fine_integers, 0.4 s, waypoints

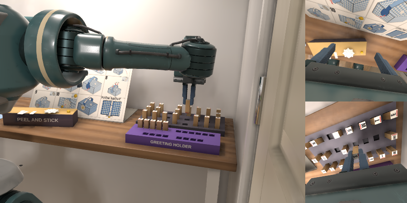R 453 -479 94, 1 0 -100, -11 -99 0, 15. L 356 -26 148, -1 0 -100, 0 -100 0, 110. Base. Camera -530 -570 353, 94 22 -26, 23 -97 3
45348,-47853,9362,-31349,1735,-187,1503,35587,-2633,14796,31385,-8,-164,11000,0,0,0

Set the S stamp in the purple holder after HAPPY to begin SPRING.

40094,-47465,11771,-29820,9838,-52,1,35572,-2630,14777,31414,0,-3,11000,25,9,-1
